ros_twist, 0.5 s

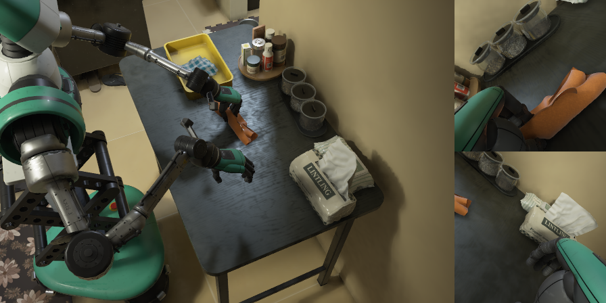R 465 -305 136, 1 -1 -100, 100 0 1, 56, tips 15 12 124, 21 82 126, 4 82 125, -13 82 122, -28 85 109. L 588 8 17, 1 1 -100, -100 2 -1, 10, tips 18 -27 126, 22 -54 127, 3 -50 126, -13 -49 122, -27 -49 110. Base. Camera 229 -949 1127, 20 58 -79, 93 -36 -2

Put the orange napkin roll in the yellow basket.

right_twist: {linear: {x: 0.000, y: 0.000, z: 0.000}, angular: {x: 0.00, y: 0.00, z: 0.00}}
right_gripper: {position: 0.055}
right_thumb: {thumb_x: 0.000, thumb_y: 0.000, thumb_z: 0.000}
right_index: {index_x: 0.000, index_y: 0.000, index_z: 0.000}
right_middle: {middle_x: 0.000, middle_y: 0.000, middle_z: 0.000}
right_ring: {ring_x: 0.000, ring_y: 0.000, ring_z: 0.000}
right_little: {little_x: 0.000, little_y: 0.000, little_z: 0.000}
left_twist: {linear: {x: 0.001, y: 0.000, z: 0.030}, angular: {x: 0.00, y: 0.00, z: 0.00}}
left_gripper: {position: 0.001}
left_thumb: {thumb_x: -0.001, thumb_y: 0.004, thumb_z: 0.002}
left_index: {index_x: 0.000, index_y: -0.002, index_z: 0.001}
left_middle: {middle_x: 0.001, middle_y: -0.001, middle_z: 0.002}
left_ring: {ring_x: 0.000, ring_y: 0.002, ring_z: 0.000}
left_little: {little_x: 0.000, little_y: 0.000, little_z: 0.000}
cmd_vel: {linear: {x: 0.000, y: 0.000}, angular: {z: 0.000}}
